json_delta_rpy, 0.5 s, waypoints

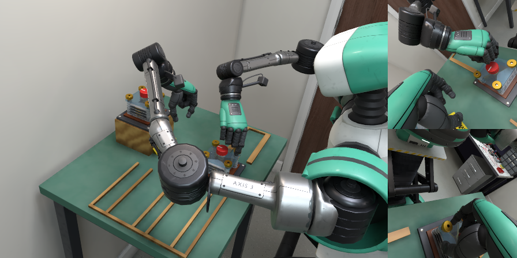R 379 -56 85, 0 1 -100, -63 78 1, 19, tips 15 25 124, 15 75 126, 6 43 74, -10 40 66, -21 39 59. L 529 1 163, 0 1 -100, 39 92 0, 16, tips 14 -25 124, 16 -69 126, 6 -43 74, -10 -40 66, -21 -39 60. Base. Camera 127 748 709, 36 -74 -57, -87 -48 8

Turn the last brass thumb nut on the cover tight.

{"right": {"position": {"x": -30.8, "y": 14.4, "z": -1.5}, "rotation": {"roll": -0.1, "pitch": -0.2, "yaw": -0.2}, "grip": 0.17, "thumb": {"thumb_x": -0.3, "thumb_y": -0.1, "thumb_z": 0.1}, "index": {"index_x": 0.1, "index_y": -6.3, "index_z": -0.5}, "middle": {"middle_x": -0.1, "middle_y": 0.0, "middle_z": -0.3}, "ring": {"ring_x": -0.1, "ring_y": 0.0, "ring_z": -0.5}, "little": {"little_x": 0.2, "little_y": 0.0, "little_z": 0.1}}, "left": {"position": {"x": 1.6, "y": -0.2, "z": -1.1}, "rotation": {"roll": 0.0, "pitch": 0.1, "yaw": 0.0}, "thumb": {"thumb_x": 0.0, "thumb_y": 0.1, "thumb_z": -0.6}, "index": {"index_x": -0.1, "index_y": 0.2, "index_z": 0.0}, "middle": {"middle_x": -0.1, "middle_y": -0.1, "middle_z": 0.2}, "ring": {"ring_x": 0.0, "ring_y": -0.1, "ring_z": -0.1}, "little": {"little_x": 0.3, "little_y": 0.1, "little_z": 0.0}}, "base": {"forward": 0.5, "left": 0.1, "turn_left": 0.0}}
